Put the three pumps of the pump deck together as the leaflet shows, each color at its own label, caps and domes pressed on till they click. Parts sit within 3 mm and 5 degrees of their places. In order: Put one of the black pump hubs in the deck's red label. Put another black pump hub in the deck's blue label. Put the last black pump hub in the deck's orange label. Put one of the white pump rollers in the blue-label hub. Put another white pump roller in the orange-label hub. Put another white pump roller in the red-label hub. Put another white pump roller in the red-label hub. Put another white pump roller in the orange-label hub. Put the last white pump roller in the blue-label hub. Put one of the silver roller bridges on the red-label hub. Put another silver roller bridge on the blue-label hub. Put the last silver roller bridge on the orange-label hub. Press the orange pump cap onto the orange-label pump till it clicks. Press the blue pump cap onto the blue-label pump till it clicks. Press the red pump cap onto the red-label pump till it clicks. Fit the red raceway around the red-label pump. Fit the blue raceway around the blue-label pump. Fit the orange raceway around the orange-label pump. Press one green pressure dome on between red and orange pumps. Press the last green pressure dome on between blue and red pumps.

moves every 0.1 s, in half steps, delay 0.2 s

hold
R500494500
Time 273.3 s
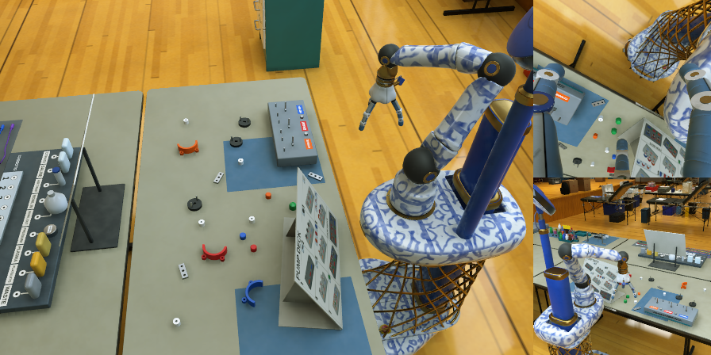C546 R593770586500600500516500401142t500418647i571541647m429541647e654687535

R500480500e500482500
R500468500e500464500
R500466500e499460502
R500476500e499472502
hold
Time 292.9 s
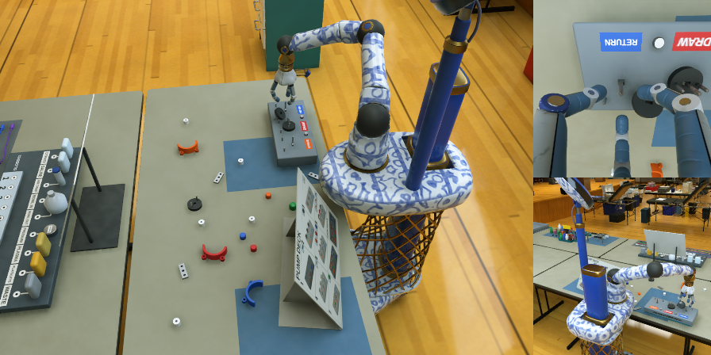C546 R513805662500600500455500411048t500468647i528516647m473516647e586715637

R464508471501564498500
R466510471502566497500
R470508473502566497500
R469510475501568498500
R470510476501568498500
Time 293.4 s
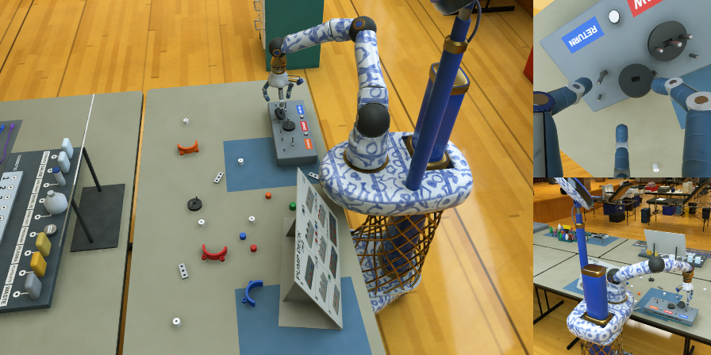C546 R507805656503600501420503441082t500451647i542524647m457524647e578712635

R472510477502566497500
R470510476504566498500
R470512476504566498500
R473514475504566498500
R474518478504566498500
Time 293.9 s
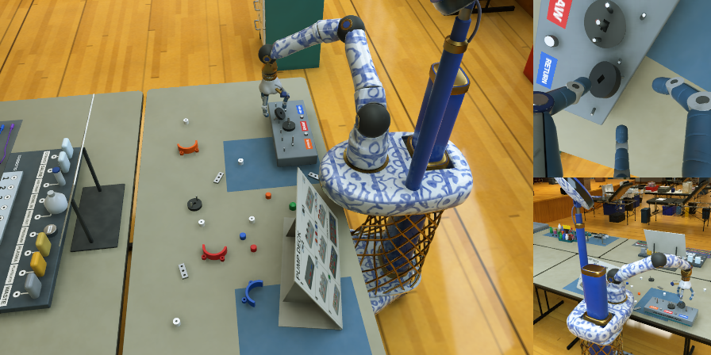C546 R499808649506600501400506498083t500450647i543525647m457524647e567710633

R477524480504566498500
R479530481506566499500e469516499
R481536485507564497500e473524504
R486540488506560499500e481534511
R492538495506548499500e488528511
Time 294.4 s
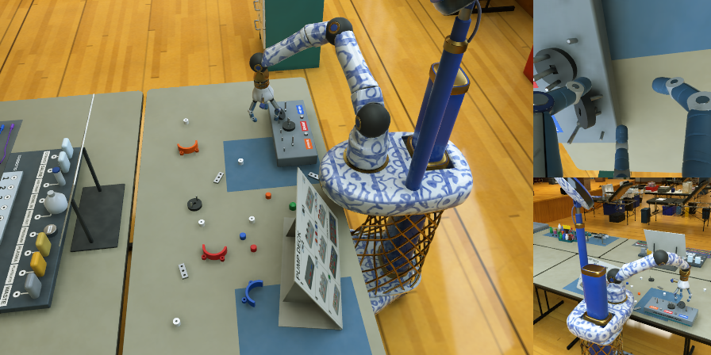C546 R492815643509600501421506561083t500450647i543525647m457524647e556713631

R498530496503534499500
R500516500502518501500
hold
R503500499500500500500
hold
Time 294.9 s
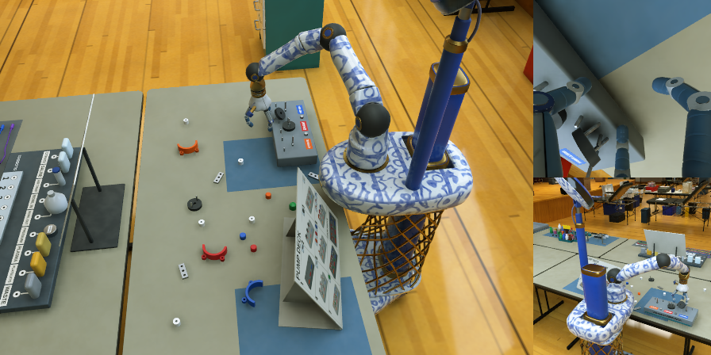C546 R491822642510599501444505583083t500450647i543525647m458525647e553717632

R500496500t500503500i498499500m501497500
R500478500499504494500i497498500m503497500
R502456501497508486500t500507499i491495499m509494499
R504432505496516473500t500512498i484491497m515491497
R513420513496522462500t500500501i501501500m498501500e463510488
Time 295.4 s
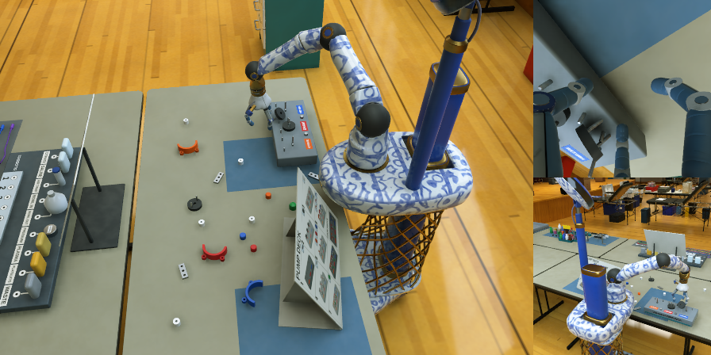C546 R491818642514599500447508584074t500454647i539523646m462522646e552716631

R537442534495526456500t500496501e466530497
R559476548497524457500e471540505
R551506543499518466500
R533522526501512477500
R514520512
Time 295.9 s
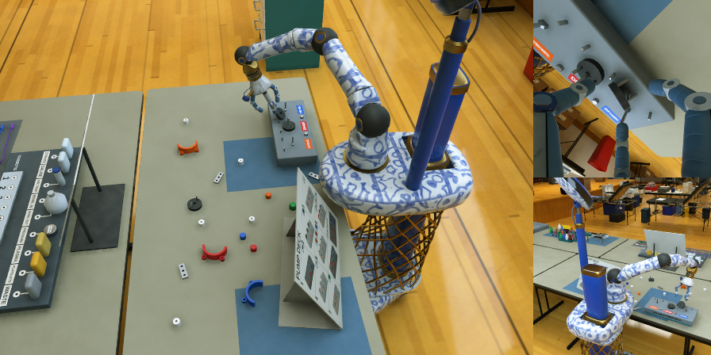C546 R501806651545589491470524592076t500454647i539523646m461523646e545722630

hold
hold
hold
R502512501
R502522501500502500500
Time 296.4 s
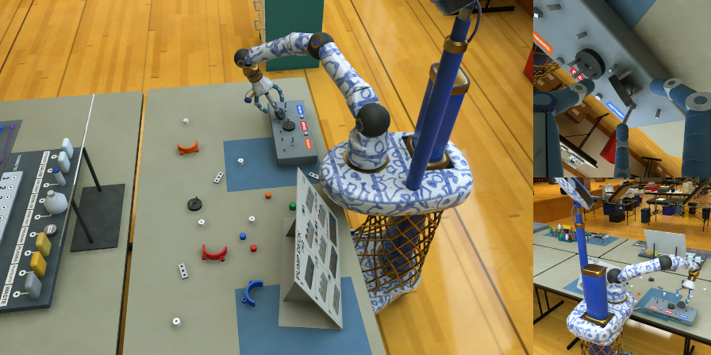C546 R503809652549587491473525593076t500454647i540523646m460523646e543725631

R502526501
R502524501
R500524500
R500520500
R500516500
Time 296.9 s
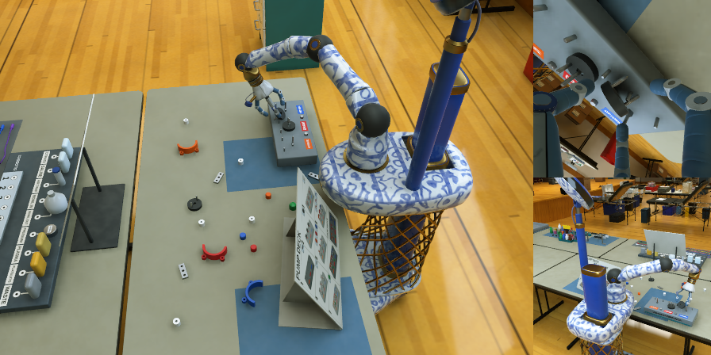C546 R503815652549587490474525593076t500454647i540523646m460523646e543728632

R500512500
hold
R500502500
hold
hold
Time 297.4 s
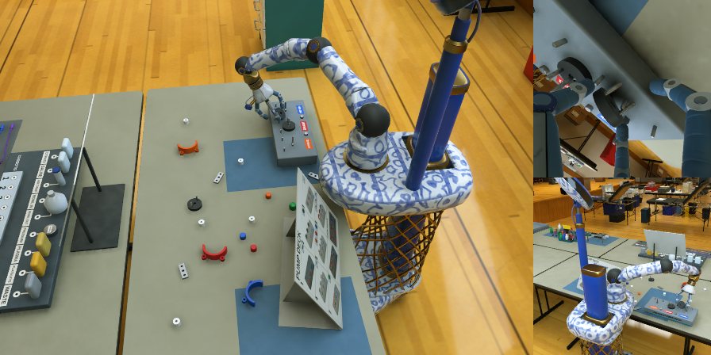C546 R503818652549587491474525593076t500454647i540523646m460523646e542730632

Rt500506500m503498500
hold
Rt500505500m503498500
Rm503498500
Rm503498500
Rm503498500
Rm503498500
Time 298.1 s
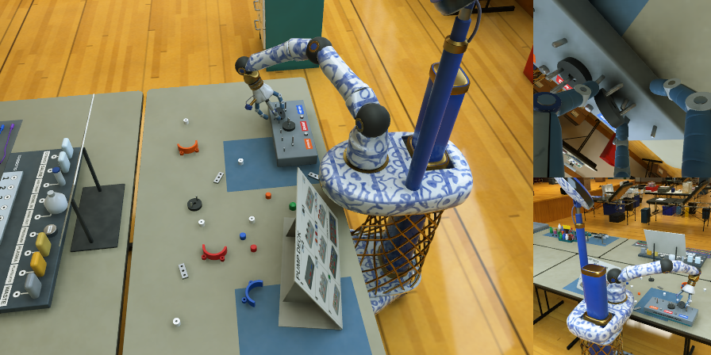C546 R503818652549587491474525593069t500460647i540523646m464521646e542730632

Rm503498500
Rm503498500
Rm503498500
Rt500501499m503498500
Rt500502499m503498500
Rt500503499m504498500
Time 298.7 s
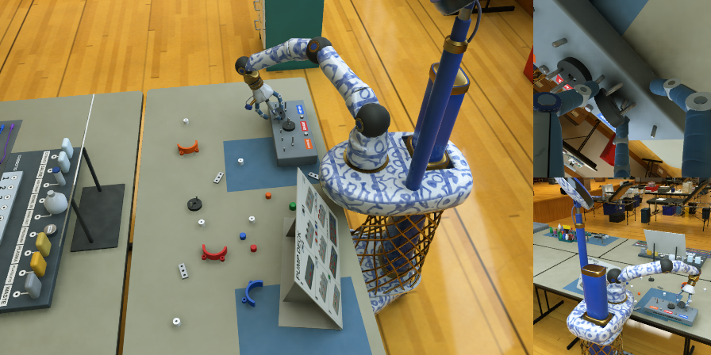C546 R503818652549587491474525593067t500460647i540523646m467519647e542730632

R500496500
R500490500t500503500m504497499
R500482500t500504500
R501476498
R500472500
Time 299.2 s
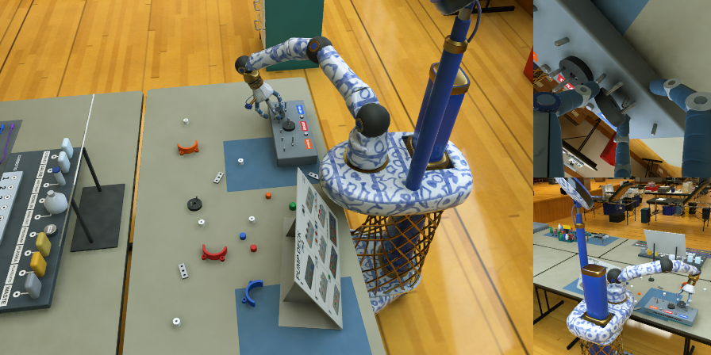C546 R503817652549587491474525593065t500460646i540523646m469519647e543729632

R498470499
R491472496492494505500
R479476491484486513500
R462490485477478523500
R447506479471472534500
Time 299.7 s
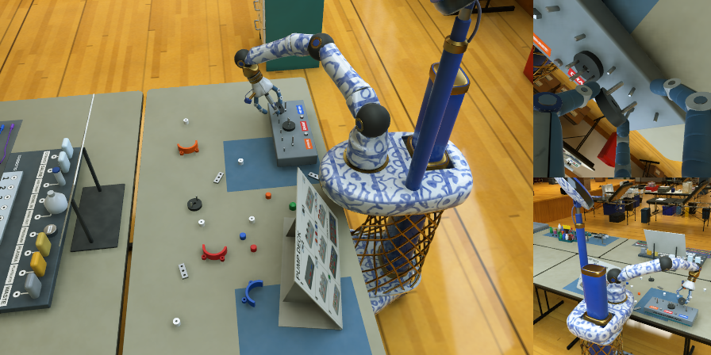C546 R502810652547588489470527591065t500461647i540523646m469519647e544726631

R442516476469466540500
R445516478470466545500
R448514480473466549500
R448514480473468552500
R448516480475470553500e535530520
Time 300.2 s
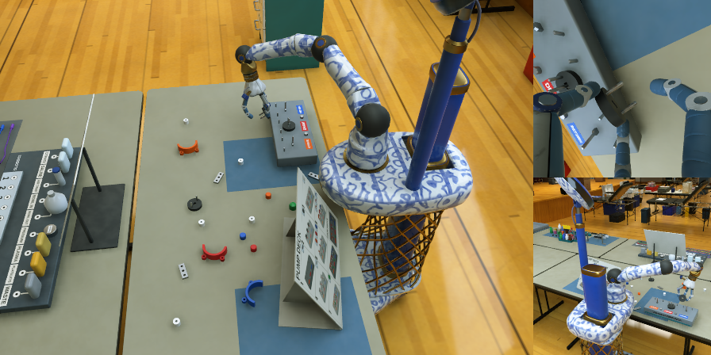C546 R486812645519595473433532567065t500461647i540523646m469520647e549731636

R450516482477474554500e529518514
R451516480479476558500e527514513
R450518482479478561500e528518511
R448518480481482562500e523528513
R444518480484484561500e518542512
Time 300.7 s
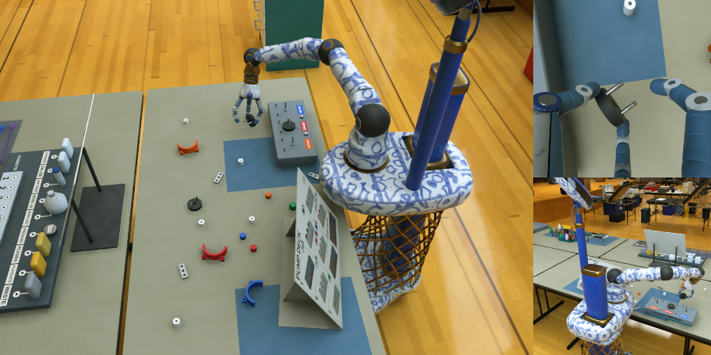C546 R472816639482587454410505543065t500461647i540523646m469520647e555737639

R442520479487488561500e514554512
R443522477486492558500e504548505
R455524480488496547500e487528498
R468522486493498533500e480514494
R483514493e489506495
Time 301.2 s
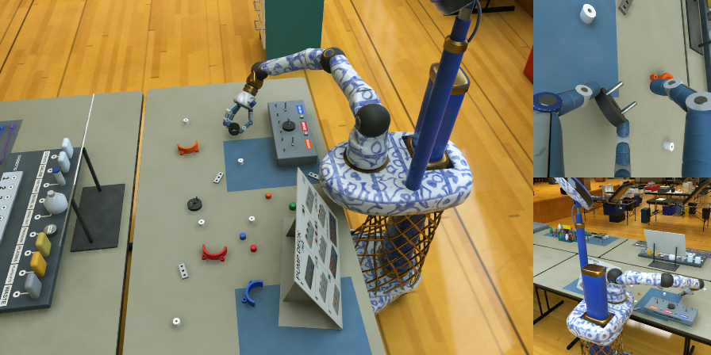C546 R458820633452564440412468535065t500461647i540523646m469519647e557746641

R494506498498502506500e491502499
Re500498500
hold
hold
R500508500
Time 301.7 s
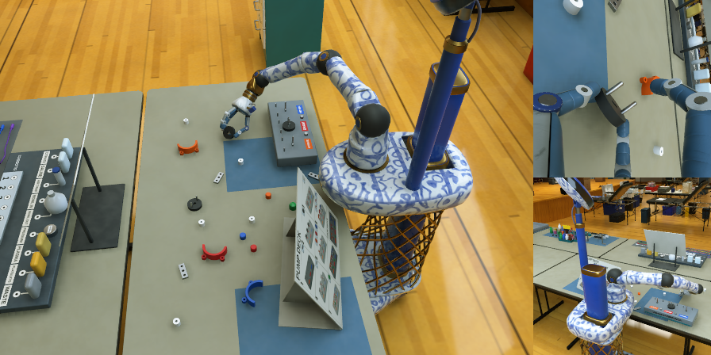C546 R455823632446557438416459536065t500461647i540523646m469519647e554748640

R500518500e486502496
R502516504
R504508505
R506506506
R506508506e497498498
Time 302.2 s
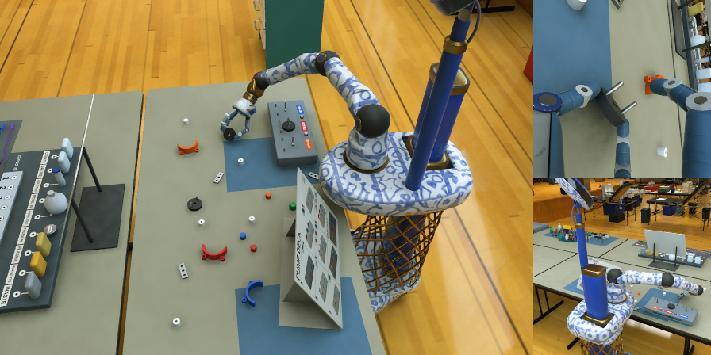C546 R455826632446557438416459536065t500461647i540523646m469519647e552749640

R506508506e492496497
R506508506
R504508505
R503508502e494500498
R503508502e494500498
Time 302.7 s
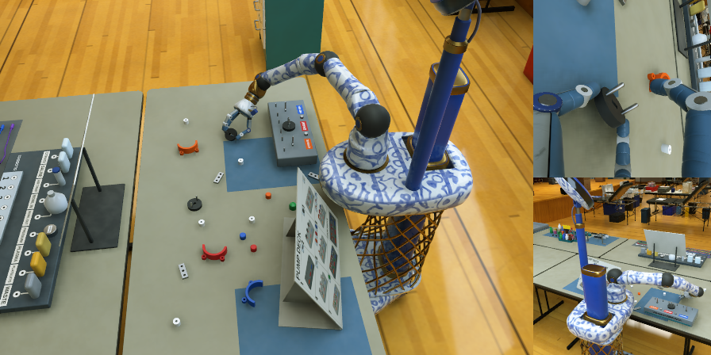C546 R456828634446557438416459536065t500461647i540523646m469520647e552749639

R503506502e498500499
R502504501e497498498
Re497496498
hold
hold
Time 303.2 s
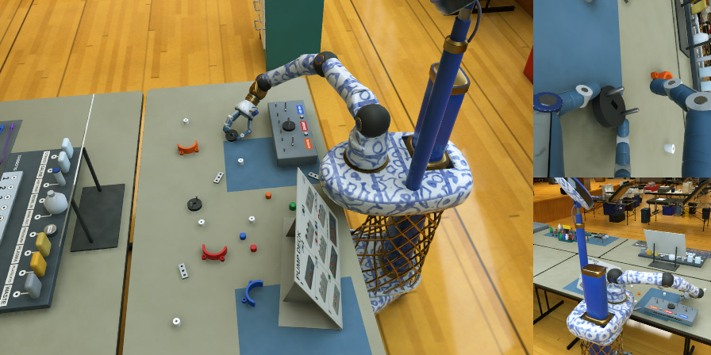C546 R457829634446557439416459536065t500462647i540523646m469519647e551749639

Rt500494500m496502500
Rt500493501m495503501
Rt500492501m495503501
Rt500494500m496502500
Rt500497499
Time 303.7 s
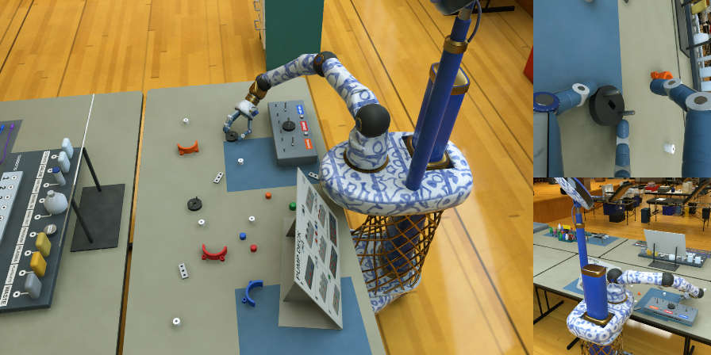C546 R457829634446557439416459536071t500456647i540523646m466521647e551749639

Rt500500499m497501499
Rm497501500
Rm497501500
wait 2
R500494500t500497500i503502500m496502499
R500486500m496502500
R500478500t500498500
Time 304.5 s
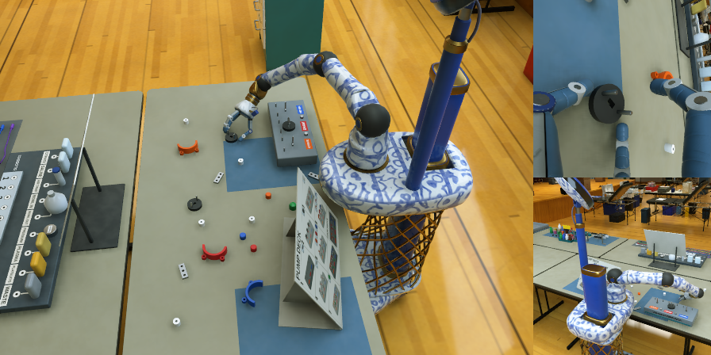C546 R457829634446557439416459536077t500453647i540523646m460523647e551749639

R500476500501500498500
R499482497499510490500
R499490497497522479500
R501496496495532471500
R499496497499536466500e499440487
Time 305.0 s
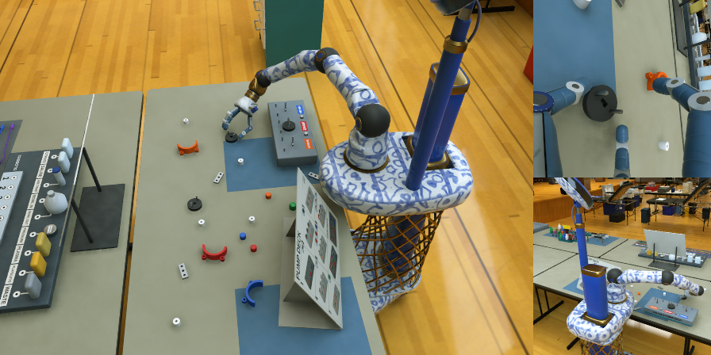C546 R457825634446559440416462539084t500450647i543525646m457525647e551744639

R499494494501542458500e492436483
R497492493505544453500e480432472
R497494493508546451500e459426457
R497496493512544448500e442434446
R495494492517544449500e438450445
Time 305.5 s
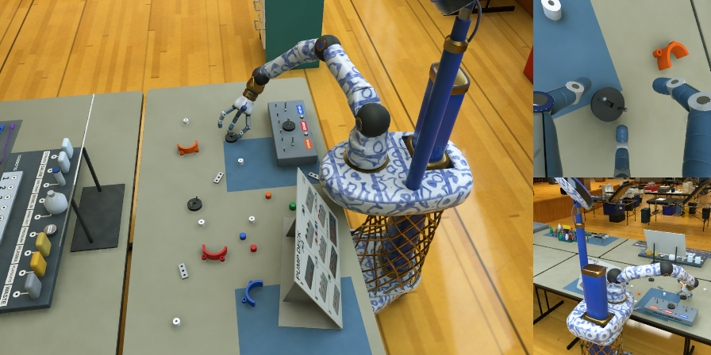C546 R457824634451577459426488567084t500450647i543525646m457525647e550728635

R494494494520540448500e440472449
R496496495522534452500e441490454
R497496498521530457500e444504461
R497498498520524463500e448514466
R497498498516518468500e453520469
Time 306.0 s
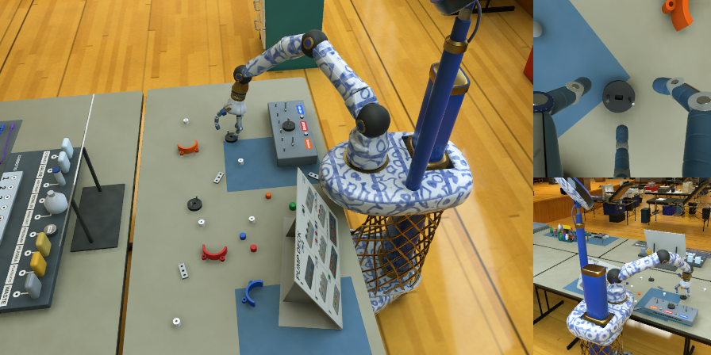C546 R457823633479597486454503589084t500450647i543525646m457525647e535718622

R498498499511510479500
hold
hold
hold
R502518501t500503500i498498500m502499500e502518511
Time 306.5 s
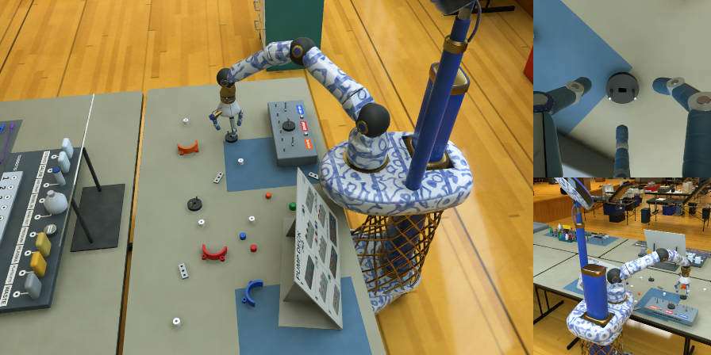C546 R457823634500600500467500594084t500450647i543525646m457525647e526721616

R502536504t500508500i493495500m507496500e504532519
R503540507t500512500i490494500m510494500e506538523
R501532506t500512500i490494500m510494500e503530517
R502526501t500512500i490494500m511494500e503526514
R500522500t500502500i497499500m504498499e501522510
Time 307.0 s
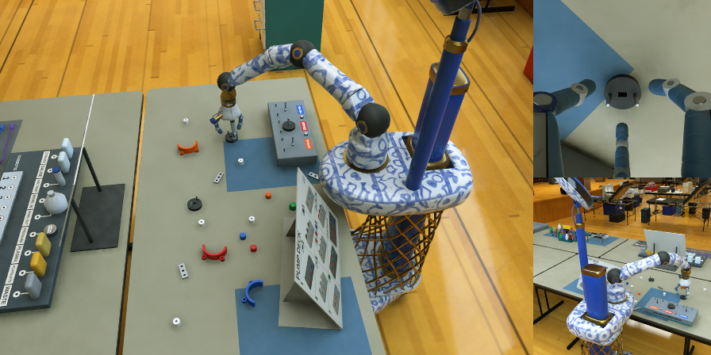C546 R457829634500600500467500594070t500458647i537521646m462522647e527726619

R500516500t500506498i492495498m509495497e503518509
R500510500t500501500i500500501m504498500e505512508
Rt500505499i495497499m505497499
Rt500510498i488494497m511494497
R500502500500498500500t500514495i482490493m516491493
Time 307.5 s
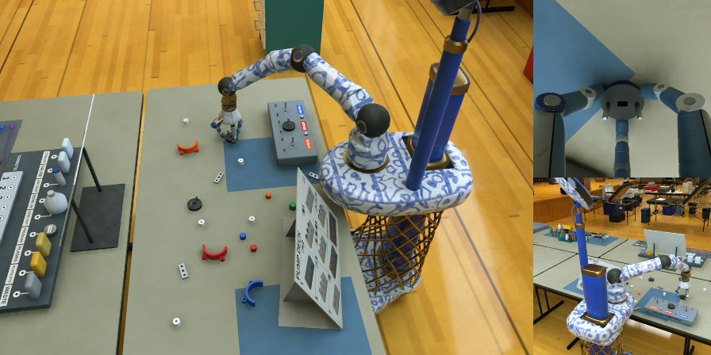C546 R457834634500600500467500594050t500467646i529517646m472516646e528732622

Rm516491494
Rt500513496
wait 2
R501498498500498500500
R504482501500488500500e512494508
R511462505500476500500e525488516
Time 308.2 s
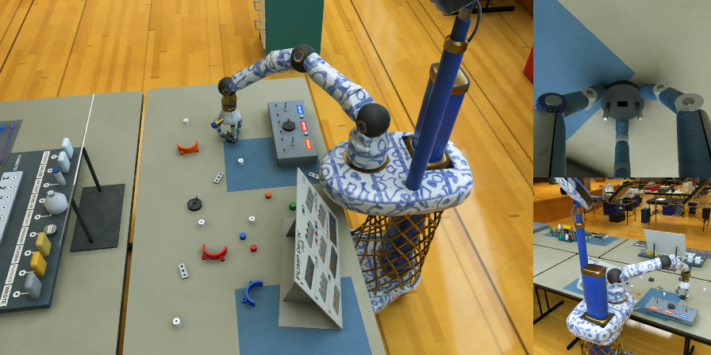C546 R457834634500600500466500594048t500468646i528517646m473516646e528732622

R528450516500458500500e541478525
R545450522500444500500e552468527
R558458528500436500500
R560466529500434500500
R558472531500432500500
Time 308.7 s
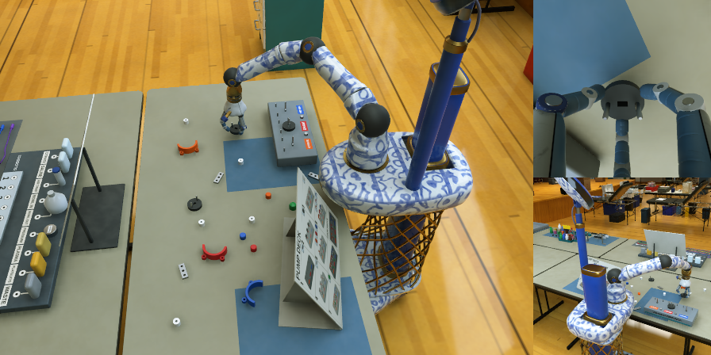C546 R466823639500600500432500573048t500468646i528517646m473516646e539725628

R558476528500434500500
R556476527501434498500
R555476526501434498500
R552478527499432497500
R552478527498432499500
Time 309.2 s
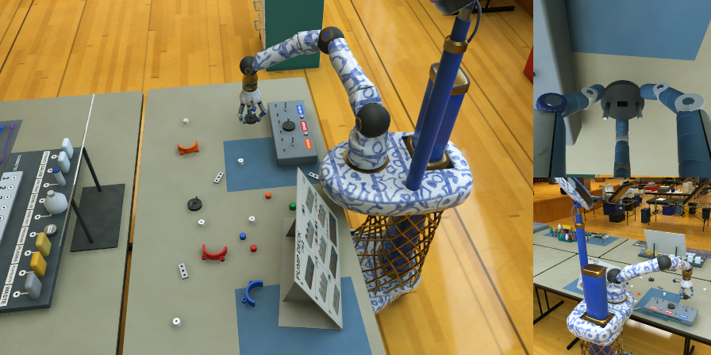C546 R479817645499600501404499526048t500468646i528517646m473516646e552721633

R552478527500434500500
R553478525500434500500
R555476526501432498500e548484503
R556476527501432498500e550482500
R558474528501434498500e554490502
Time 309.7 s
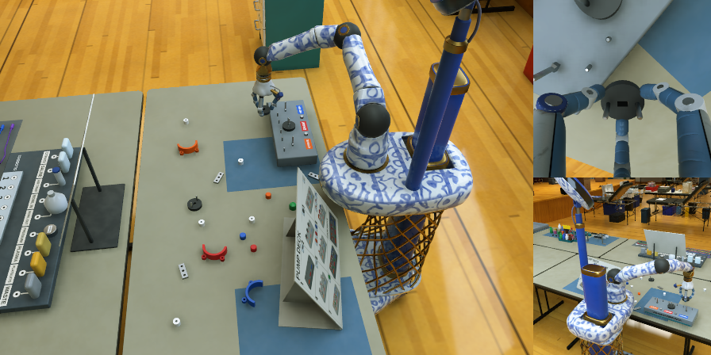C546 R494810653500600500408500460048t500468646i528517646m473516646e569718637

R561474531500434500500e558494502
R566472531500434500500
R564476530500438500500
R550498526499452497500
R531520515499466497500
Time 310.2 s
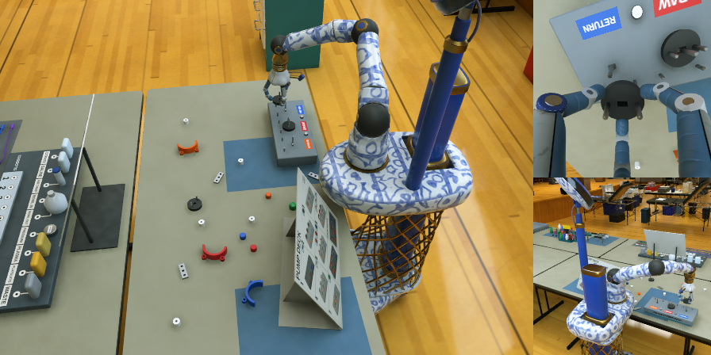C546 R509804660499600500442500418048t500468646i528517646m473516646e582716637

R511518505
hold
R500500500500500500500
hold
hold
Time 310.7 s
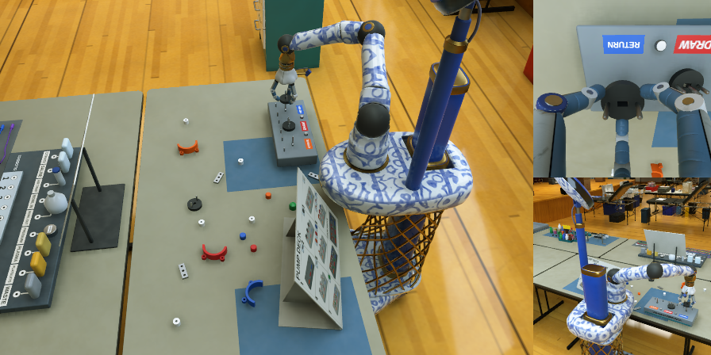C546 R514806663500600500460500408048t500468646i528517646m473516646e588718638

R498502496501500498500
R496508495502502497500
R498512496502502497500
R498514499
R500522500
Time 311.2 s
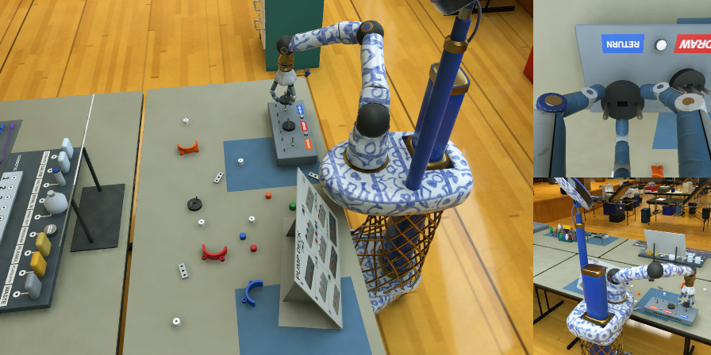C546 R514808663502600501460501408048t500468646i528517646m473516646e586718638

R500530500
R500534500
R500532500
R500526500
R500520500
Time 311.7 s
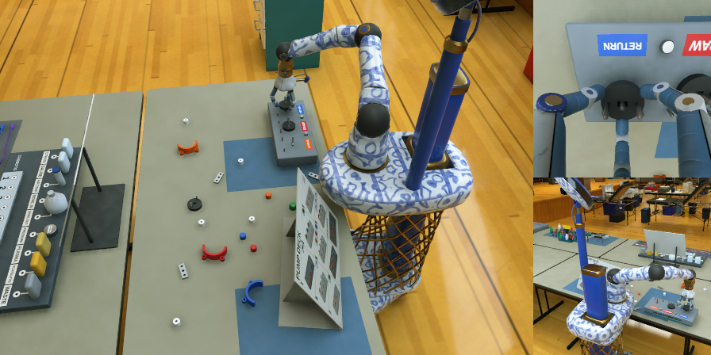C546 R514815663502600501460502408048t500468646i528517646m473516646e585722640

R500518500
R500520500m516492494
hold
R500504500
hold
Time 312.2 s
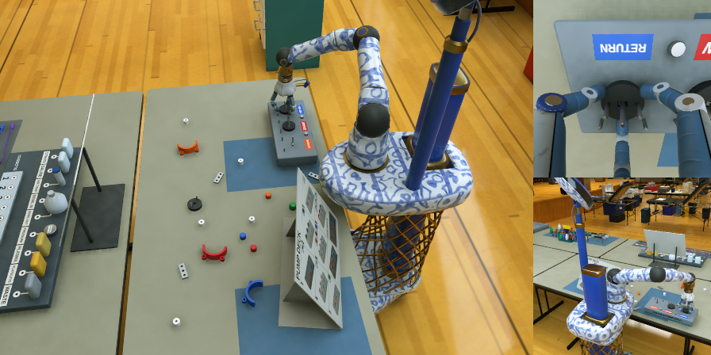C546 R514820663502600501460502408048t500468646i528516646m473516646e585724641

hold
R500502500t500506498i492495497m508496498
R500500500t500499500i499500500m501500500
Ri501500500m499500500
Rt500499500i501501500m499501500
Rt500498500i501501500m498501500
Rt500497500i502501500m498501500
Rt500492500i508505500m492505500
Ri509505500m490505500
Rt500495500i509505500m490506501
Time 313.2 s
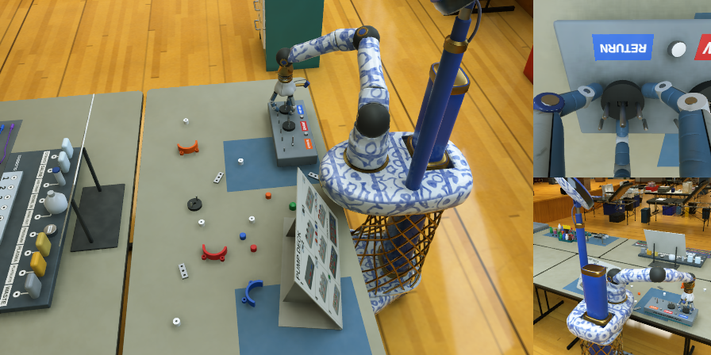C546 R514820663502600501460502408058t500462646i532519646m469518646e585724641

R500496500i505503500m492504501
R497478498t500493500i505503500m489506500
R493454493500504500500t500492500m492504500
R474430474500506500500m498501500
R454426450500508500500
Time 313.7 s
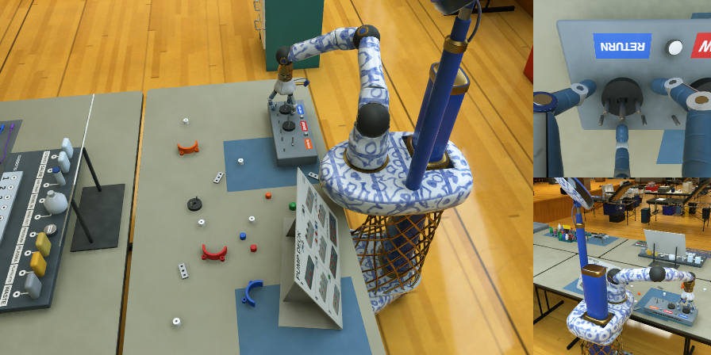C546 R514817662502600501460501409080t500454646i542524646m456525646e585723640

R430452428500510500500m502499500
R417482412498512499500
R410504408498514499500
R407512405499514502500
R409516402499514502500
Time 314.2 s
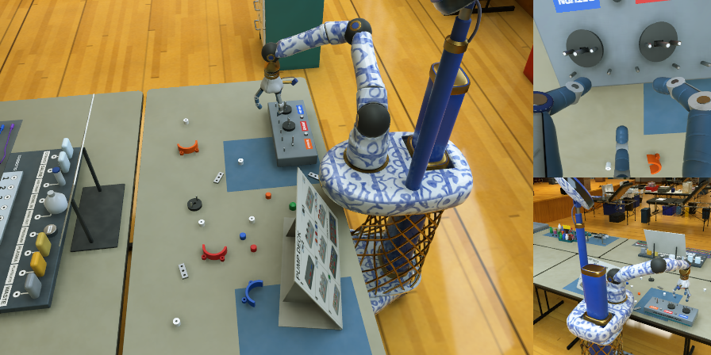C546 R498805646502600501451502413084t500450646i543525646m456525646e575715636

R412514401499514502500
R413514403499516502500
R414514401499516502500
R416514395499516502500
R420514395499516502500
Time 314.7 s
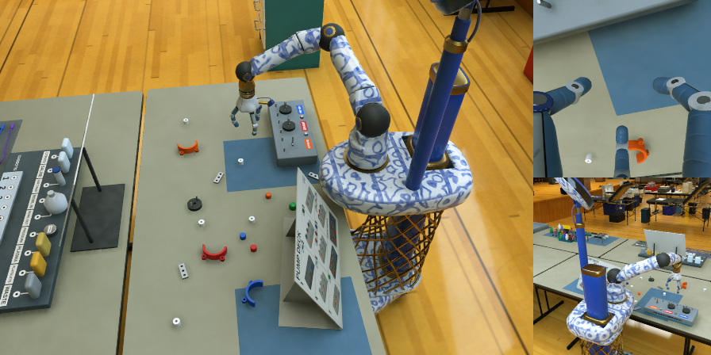C546 R475809620502600501439502421084t500450646i543525646m456525646e552717631

R426514394499516502500
R427514392499516502500
R429514389501516503500
R432514389501514503500
R434514385499514502500
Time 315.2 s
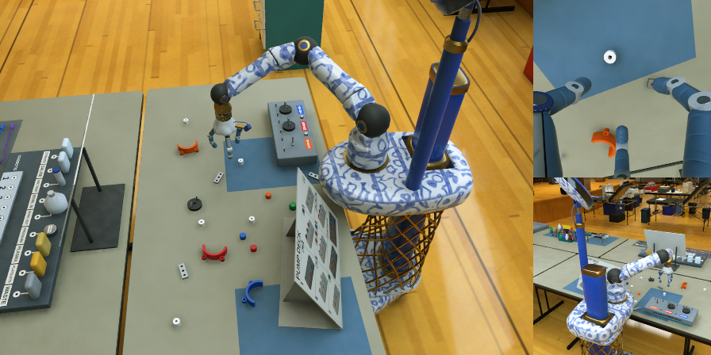C546 R455813592502600500428501430084t500450646i543525646m456525646e528722619

R438514387499514502500
R437514385501514503500
R439514386501512503500
R439514388498510503500
R443516398498510503500
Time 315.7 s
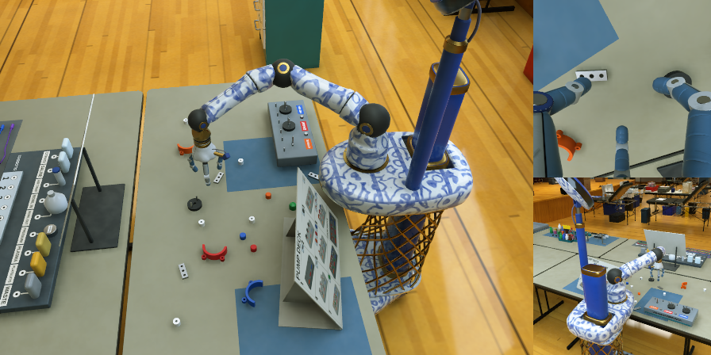C546 R436817558501600500419501441084t500450646i543525646m456525646e506732592

R459524428501506503500
R477530461501504503500
R492522487
R497508498
hold
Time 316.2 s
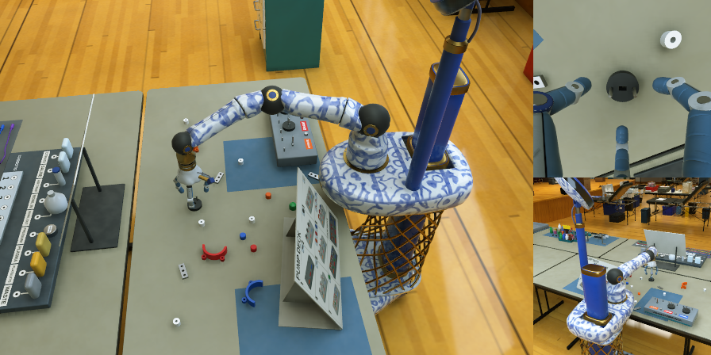C546 R427823542500600500416500446084t500450646i543525646m456525646e499741575

hold
hold
hold
R499518502t500506500i495497500m505497500
R499534502t500511500i490494500m510494500
R499538502t500512500i489494500m511494500
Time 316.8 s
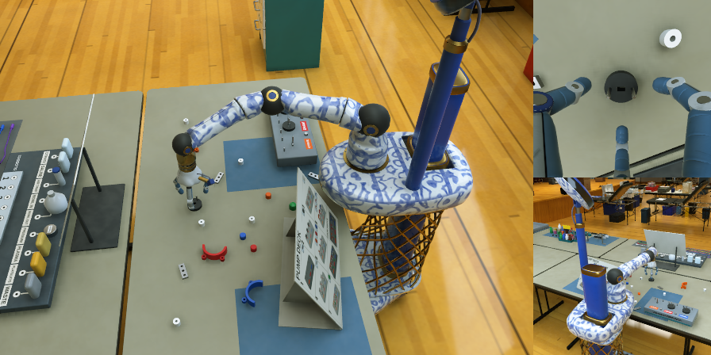C546 R427823542500600500416500446084t500450646i543525646m456525646e499741575

R499532502t500512500i490494500m510494500
R500526500500498500500t500510500i491495500m510494500
R500520500t500503499i495497499m505497499
R500514500t500501500i499500500m501500500
R501510503t500503499i497498499m503499499
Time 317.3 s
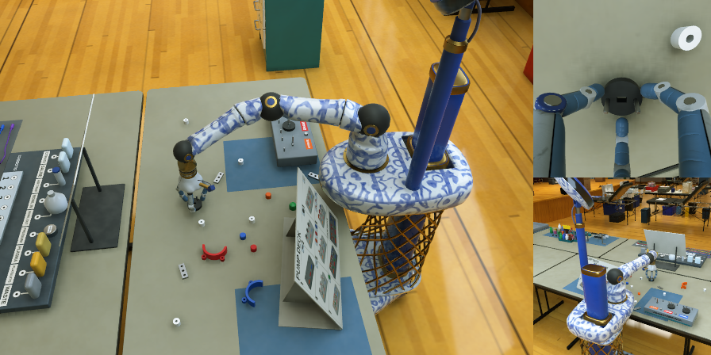C546 R427832542500600500416500445050t500468646i528516646m471516646e499747574

R501508503t500507499i493496499m507496499
Rt500508499i491494498m509494498
R500502500t500508498i490494497m509494497
Rt500508498i489493497m510493497
Rt500509497i488492496m511493496
Rt500510497i487492496m512492496
Rt500511496i486491495m514492495
R502498501t500512496i485491495m515491495
R507480504500498500500t500513496i484490494m516491494
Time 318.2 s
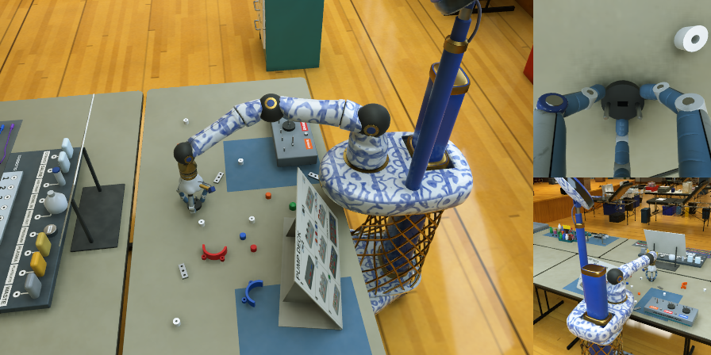C546 R427833542500600500416500445048t500469646i528517646m472516646e499748574

R516456513500496500500
R546446532500490500500
R579452554500486500500e542414597
R600460570500484500500
R608466576501484498500
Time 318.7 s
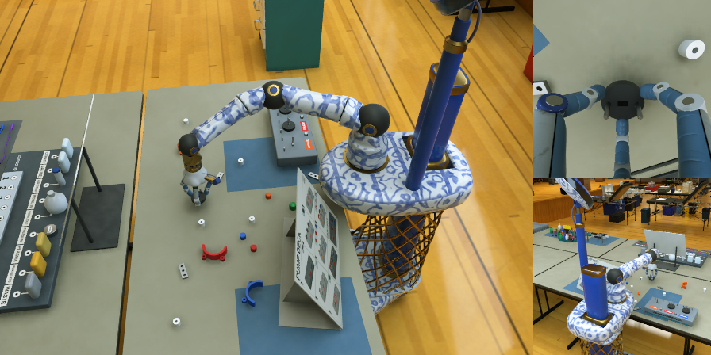C546 R433825547499600500419500441048t500469646i528516646m472516646e501740581

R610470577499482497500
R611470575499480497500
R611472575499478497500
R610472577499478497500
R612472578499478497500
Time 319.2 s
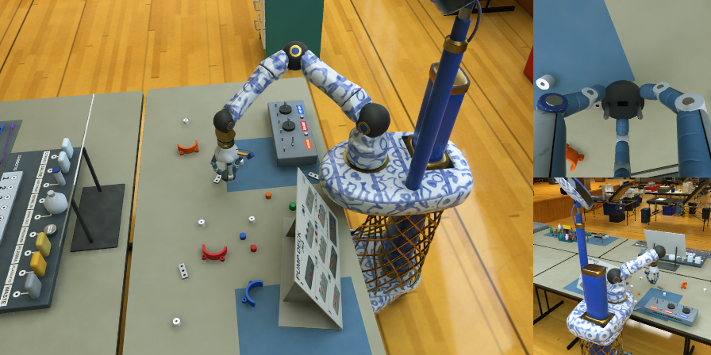C546 R462817566498600500430499429048t500469646i528516646m472516646e519719607

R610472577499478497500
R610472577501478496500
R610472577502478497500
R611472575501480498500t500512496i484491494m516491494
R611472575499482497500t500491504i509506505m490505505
